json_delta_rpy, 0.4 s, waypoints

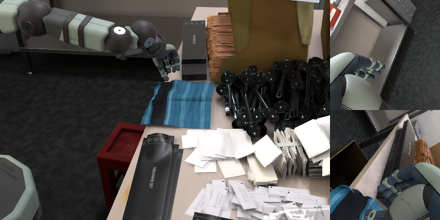R 432 -700 45, 12 -19 -97, 92 39 4, 30, tips 13 18 105, 17 60 106, 3 61 105, -10 62 103. L 552 -14 171, 0 0 -100, -100 0 0, 81, tips 13 10 103, 18 -89 104, 3 -89 105, -11 -90 102. Camera -459 -1480 725, 61 55 -56, 63 -77 -7

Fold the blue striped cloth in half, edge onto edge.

{"right": {"position": {"x": 5.6, "y": 14.3, "z": -13.8}, "rotation": {"roll": 3.4, "pitch": 1.6, "yaw": 0.0}, "grip": 0.33, "thumb": {"thumb_x": 0.0, "thumb_y": 1.2, "thumb_z": -0.6}, "index": {"index_x": 0.0, "index_y": -1.0, "index_z": 0.0}, "middle": {"middle_x": 0.0, "middle_y": -2.4, "middle_z": 0.0}, "ring": {"ring_x": 0.0, "ring_y": -2.5, "ring_z": 0.0}}, "left": {"position": {"x": 0.0, "y": 0.1, "z": 0.0}, "rotation": {"roll": -0.1, "pitch": -0.1, "yaw": 0.0}}}
